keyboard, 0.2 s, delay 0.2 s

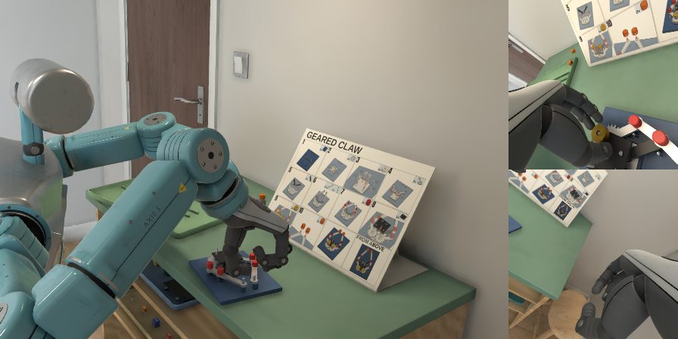R 21 367 654, 0 100 0, 90 0 44, 8, tips 18 30 107, 18 63 108, 6 43 74. L -26 517 1062, 0 100 1, -11 1 -99, 30, tips 15 -24 124, 24 -69 125, 7 -69 125. Base. Camera 574, 1 30 95, 100 -5 0

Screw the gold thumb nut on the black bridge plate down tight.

L> x12 thumb 0 -2 0 index 0 2 0 middle 0 1 0
